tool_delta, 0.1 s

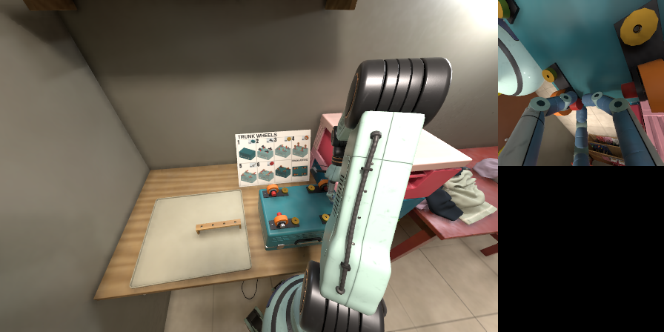R 342 553 383, 4 90 -43, 81 23 54, 12, tips 0 -15 147, 9 5 144, -14 9 147. Base. Camera 757, 0 69 72, 100 0 0

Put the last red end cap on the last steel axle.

R504502507499500500488t500506498i500500500m505493497
